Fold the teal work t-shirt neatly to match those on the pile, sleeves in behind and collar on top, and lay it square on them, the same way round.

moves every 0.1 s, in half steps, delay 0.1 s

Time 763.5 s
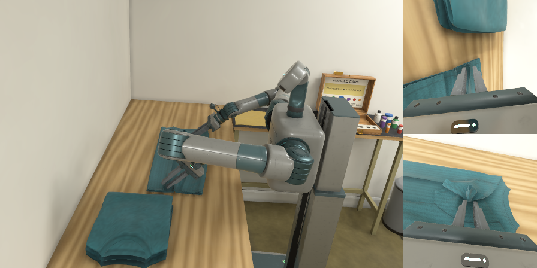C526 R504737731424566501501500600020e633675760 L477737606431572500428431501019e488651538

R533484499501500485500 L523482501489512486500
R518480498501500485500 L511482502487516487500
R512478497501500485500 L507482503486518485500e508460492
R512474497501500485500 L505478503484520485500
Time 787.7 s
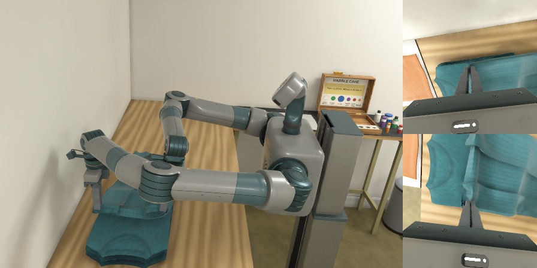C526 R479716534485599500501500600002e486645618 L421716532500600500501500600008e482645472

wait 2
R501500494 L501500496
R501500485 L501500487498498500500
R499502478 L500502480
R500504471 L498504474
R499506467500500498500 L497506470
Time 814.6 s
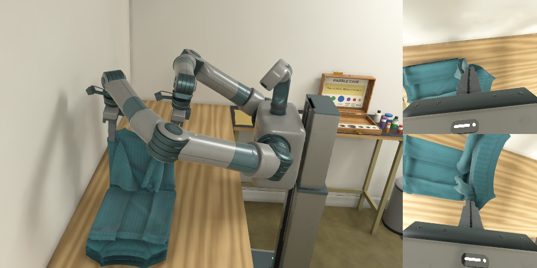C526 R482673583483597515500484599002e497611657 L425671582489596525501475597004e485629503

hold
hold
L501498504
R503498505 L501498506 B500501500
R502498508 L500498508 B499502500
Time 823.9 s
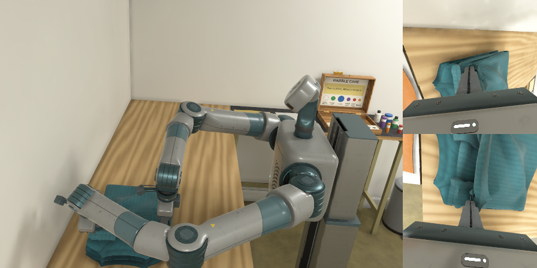C526 R482721517494595529500471596002e501642580 L424720515496581559500441581004e503670437

hold
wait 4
R502498498500500498500 L502498498
R503500493 L503498495502502500500
R505502487 L502500491
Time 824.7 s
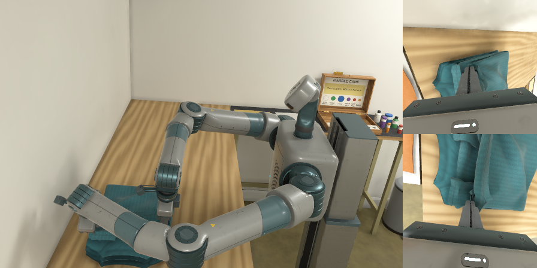C526 R482721517495596529500471596002e501642580 L424720515496581559500441581004e503670437

R504502483498500498500 L504500489504502499500
R506502480498500498500 L503500487506500499500
R505502478 L505500487506500499500
R506502480498500498500 L504502489506500499500
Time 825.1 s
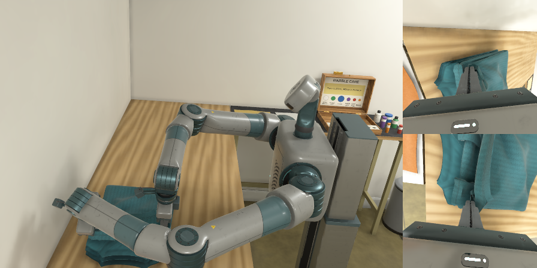C526 R482721514496596528500471596002e501643578 L424720513498579561500439579004e503671436

R505502485 L504502489
R502500491
R503500495
hold
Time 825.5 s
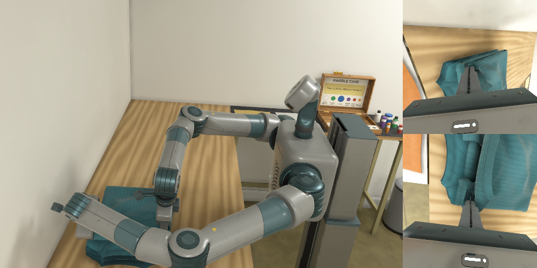C526 R482722511497596528500472596002e502644575 L425721511498578563500437578004e504672435

hold
R502498502
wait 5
R502496502500500500511 L503496503500502500510
R502496500498502500514 L505494503502502502513
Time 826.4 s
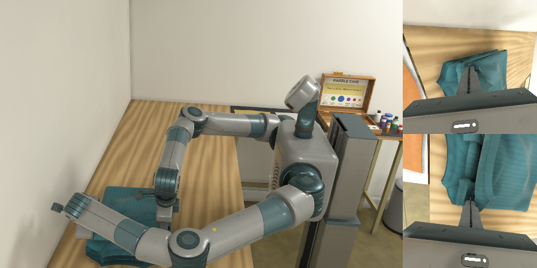C526 R483722511497596528500472596002e502644575 L425721511498578563500437578004e504672435

R503496497 L504492501
R503498493494500499500 L503492497
R503498487490500500500 L503492487498500500500
R503498477485500499500 L503492477496500499500
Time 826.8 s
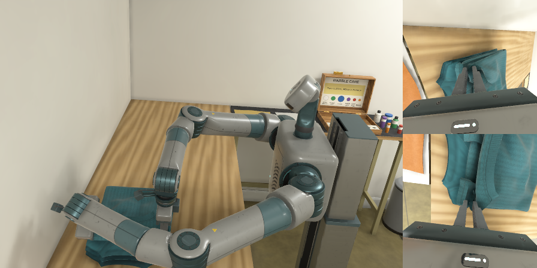C526 R483722510497596526500474596016e502644575 L425720511498577563501437577017e504672434

R503498467482500500500 L502494465492500500500
R503500456477500499503 L503496456490500500500
R501500451475500499500 L503496450486500501500
R502498446473500500500 L502494446484500500500
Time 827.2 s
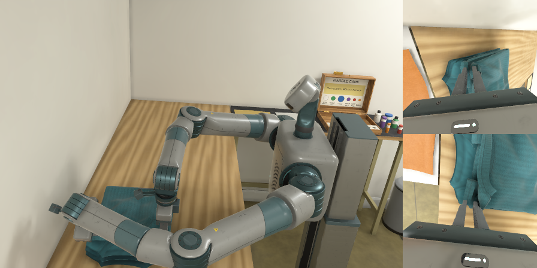C526 R483722505497599517500483599019e501645576 L425720505498580560501440580017e505671433

R503492448476500501500 L502490446480500500500
R501486451478500501500 L502486446475500499500
R503472456480500500500 L504478452471500500500e494458510
R502458463484500500500 L503466456469500501500e489448515
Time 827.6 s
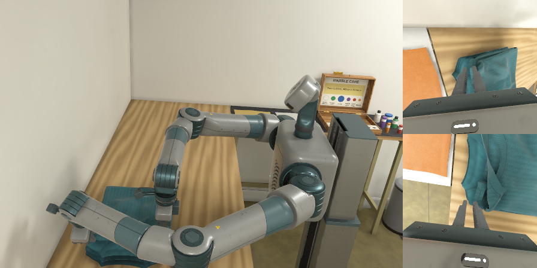C526 R483721497497600504500496600019e501646577 L425719497498586551501449586017e506668432

R503442475488500501500e506476499 L503450469465500500500
R503430485490500500500e508462498 L501436479463500500500
R503422497496500501500e510458498 L503426495463500500500
R502420510500500500500 L502424510465500500500
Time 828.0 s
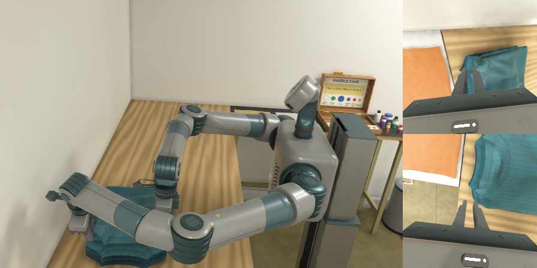C526 R483713492497600498500502600019e501643577 L425712491498593536501464593017e505658434

R501422524504500501500 L504428526467500499500
R502430534 L502434534471500500500
R503450532504500499500 L503454530480500500500
R503472522502500500500 L502472520
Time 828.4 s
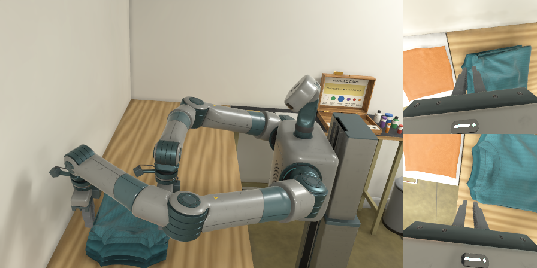C526 R483701495497600499500501600019e503636579 L425701495498598519501481598017e501648442

hold
hold
hold
hold
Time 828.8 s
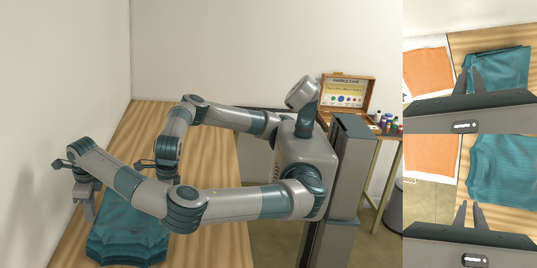C526 R483699497497600500500500600019e503634581 L425699496498599516501484599017e500646445

hold
hold
hold
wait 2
R509492523500500500540 L504486507498500502540
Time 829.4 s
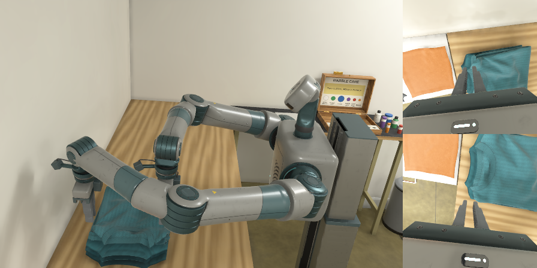C526 R483699497497600500500500600019e503634581 L425699496498599516501484599017e500645445

R514486544500500502540 L507472513498500502540
R520480569500502502540 L509458521497500505540
R523478585500502502520 L512450526497500507531
R528476596500502502500 L514446528497500507500
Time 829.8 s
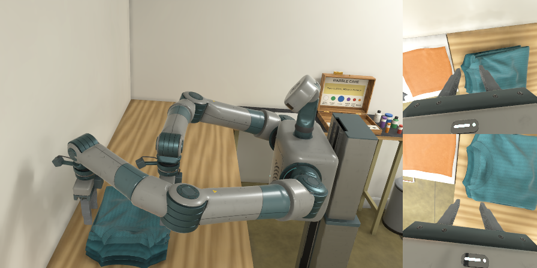C526 R484698502496600500500500600076e501633586 L425696497497599515501485599057e500644445

R529474604500500502500 L517444529497500507500
R531472612501500504500 L519442531495500507500
R531472620e500472617 L522438536496502509500
R533472628501502504500 L527436539496502509500
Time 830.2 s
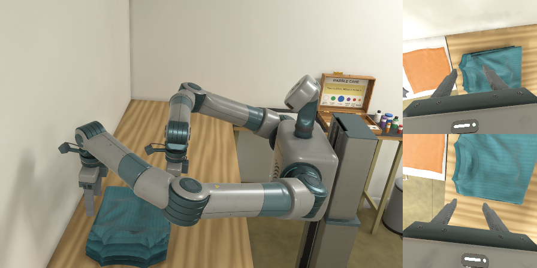C526 R488694517494600500501500600080e500629602 L427688501494599514501486599080e501640446

R535472636 L532436544496502511500
R534472642501502504500 L537438545496500511500
R533474646 L540440549494500512500
R532476651501502504500e530490643 L544442552494500510500
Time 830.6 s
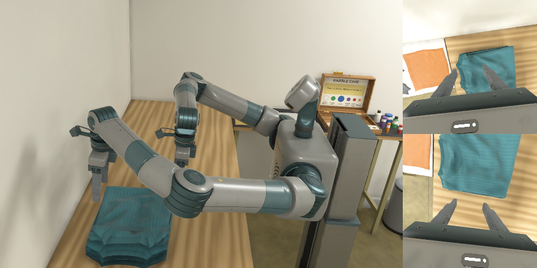C526 R493690537492600500501501600080e501624622 L431679508488599512503489599080e502634446

R532476653e539492645 L548446557494502510500
R533478655501502504500e547494647 L552448558496502511500
R533478655503502503500e553502646 L557452561496502511500
R528480654503504503500e561508644 L561456562496500511500
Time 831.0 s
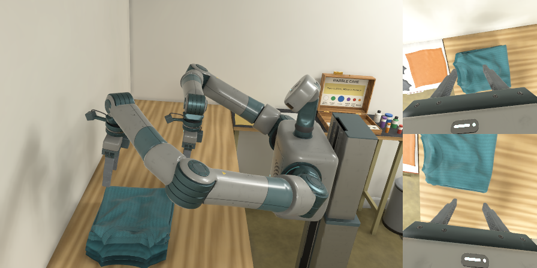C526 R497687560489599499502501600080e506622645 L438670516482598509504492600080e504628448

R527482650503502503500e566514641 L563462564496500509500
R525484648501502504500e574520637 L565466563496500509500
R524486644501502504500e579524632 L567472563496500509500
R520490637e581530623 L567476561496502509500
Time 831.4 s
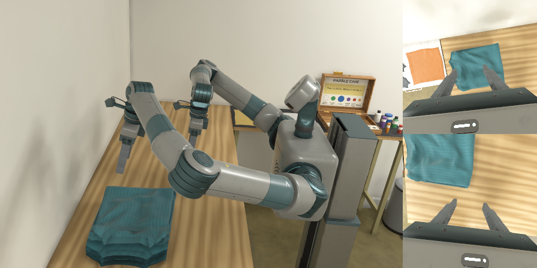C526 R501684583487599500503501600080e517624667 L447664525476597506504494600080e505622451

R519492631503502503500e583532613 L567480561496502509500
R517492623e582534600 L566484557496502509500
R516494615503502503500e582534592 L564486555496500509500
R513494606 L563490552497500507500
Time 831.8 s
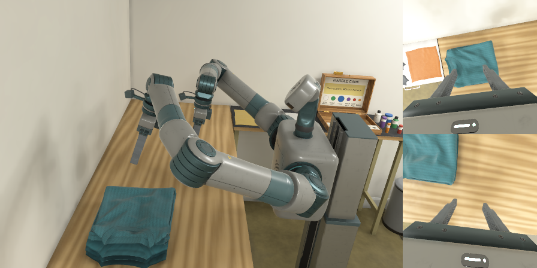C526 R504683604485599500504501600080e530628686 L457661535471596504505497600080e506617455

R513496595501502504500 L558492548497500507500
R511496586 L555494543
R510498574 L547496537497502505500e503476530
R507498552 L534496525
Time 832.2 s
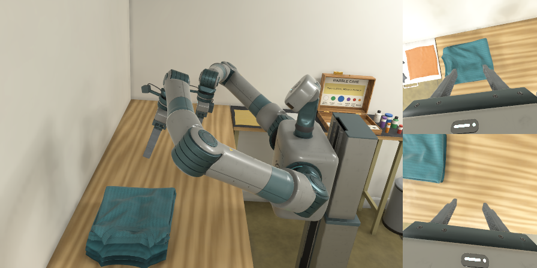C526 R506682620483599500505501600080e542634699 L466660543467594502505499600080e506613460

hold
hold
L503500497
hold
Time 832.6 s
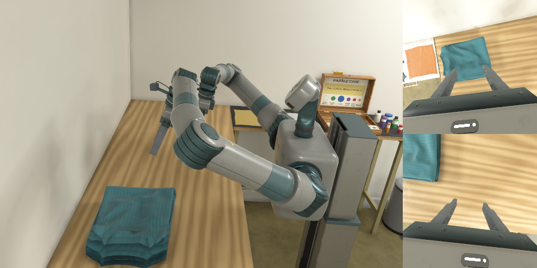C526 R507682627483599500505501600080e548636703 L470659547466594501506501600080e507610463

hold
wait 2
R501498496 L503498495
R501496494 L503500493
hold
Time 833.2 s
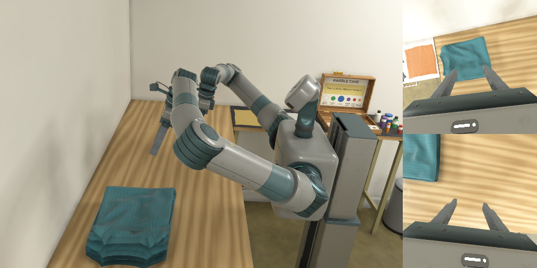C526 R507682627483599501505500600080e548636703 L470660546466594502506500600080e507610463

hold
R503498495
L502498498
hold
R502498498
L497502497502500500460
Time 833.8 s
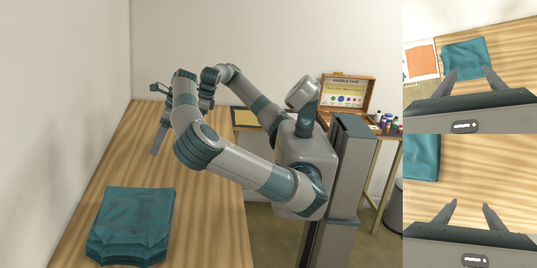C526 R507682626483599501505500600080e547636702 L470660546466594502506500600080e507610462

L482516492502498498460
L467530489503498497460
L451542484505498495470
L443550482505500495500
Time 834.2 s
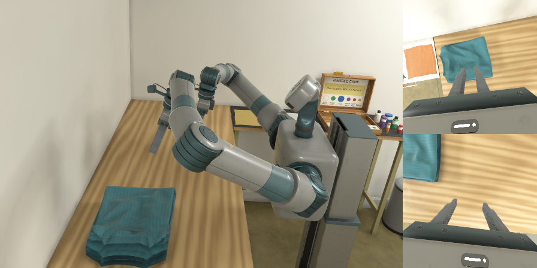C526 R507682626483599501505500600080e547636702 L468662545467594502505500600020e506612461

L436558480507500494500
L434562480506500492500
L429566477508500492500
L429570475508500492500
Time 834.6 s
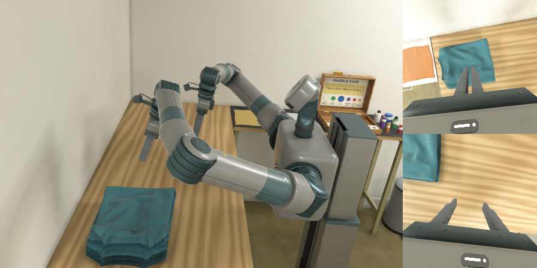C526 R506682626483599501505500600080e547636702 L459670543470595505505496600009e502620459

L428574473508500492500
L428576471508500492500e481560488
L430576471508498492500
L433576468508498492500
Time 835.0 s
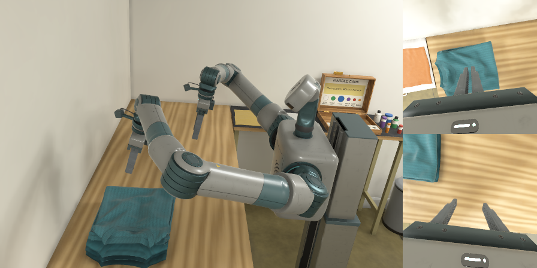C526 R506682626483599501505500600080e547636702 L447682539475596509505492600009e499630457

L437576467510498490500
L441574466510500490500
L447572467510500490500
L454570467508500492500
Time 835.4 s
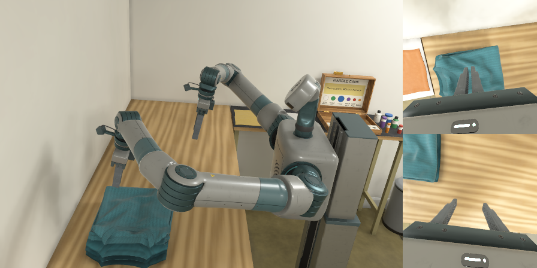C526 R506682626483599501505500600080e547636703 L437694535481597514503487599009e497639455

L460568466508498492500
L464564467508498492500
L470560466508498492500
L475554469508500492500
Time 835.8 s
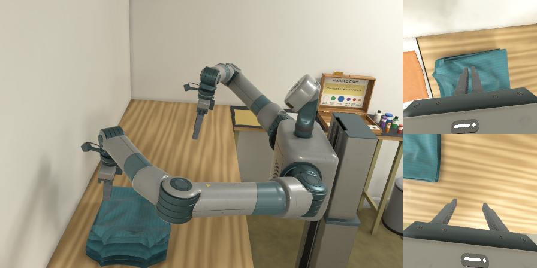C526 R506682626483599501505500600080e547636703 L429705530486597518502482598009e495647454

L479550470508500492500
L486546472506500492500
L490542474506498492500
L492536475505498495500
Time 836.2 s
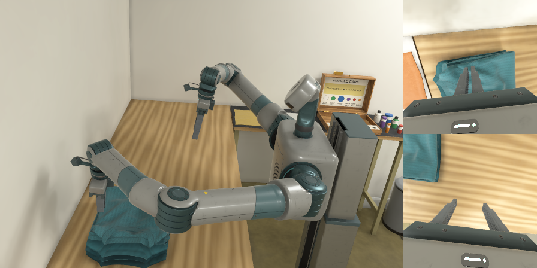C526 R506682626483599501505500600080e547636703 L426713525491597523501477597009e495654453

L495530477505500495500
L497528476505500495500
L498526472505500497500
L498524466506500499500
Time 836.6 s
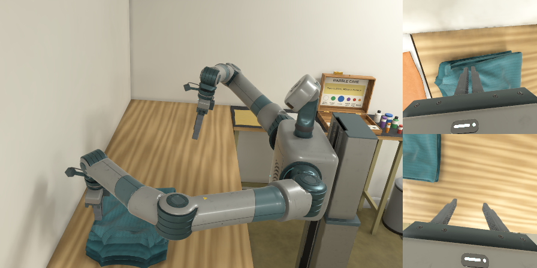C526 R506682626483599501505500600080e547636703 L424719521494597525500475597009e495658451

L499520459506500501500
L500514455506500501500
L500510455506500501500
L502508454506500501500
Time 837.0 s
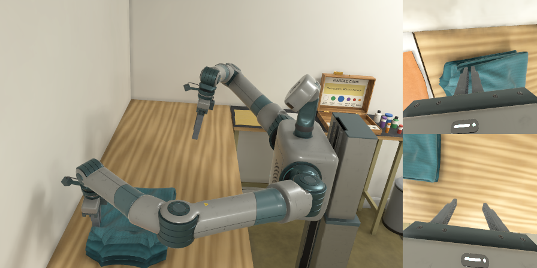C526 R506682626483599501505500600080e547636703 L424722516495596528500471596009e497661447

L502506454e513508475
L502506454e513502477
L502504452
L502502454
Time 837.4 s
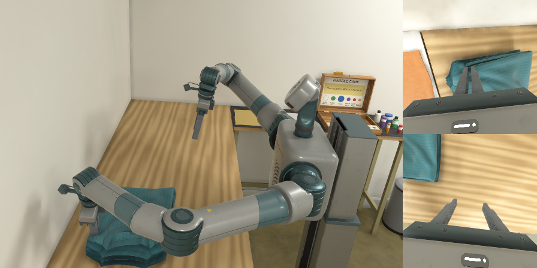C526 R506682626483599501505500600080e547636703 L424724509495595531500469595009e499662442

L502500454
L502498454500500500497
L503496456
L502494463500500500508
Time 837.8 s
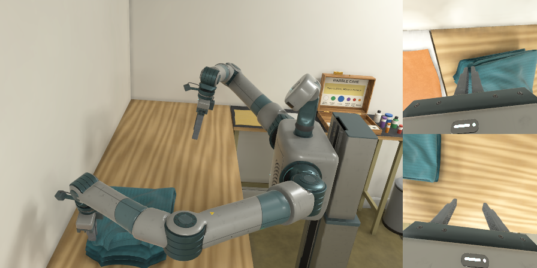C526 R506682626483599501505500600080e547636703 L424724502495595531500469595002e501662439

L503494475
hold
hold
hold
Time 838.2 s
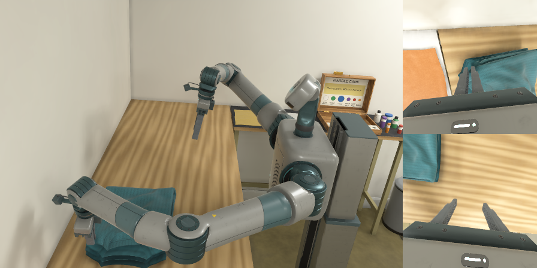C526 R506682626483599501505500600080e547636703 L424724497495595531500469595009e503662436

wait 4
L502498502
L500498502
hold
hold
hold
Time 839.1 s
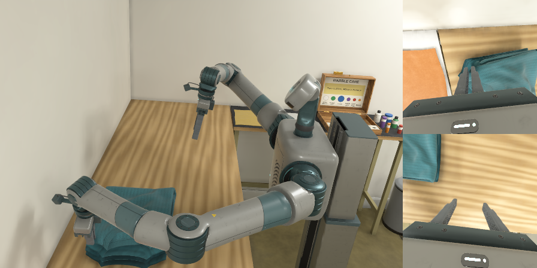C526 R506682626483599501505500600080e547636703 L423724497495595531500469595009e503662437

L506480499498500500540
L507462496497500503540
L509442496495500505540
L510432498493500506531
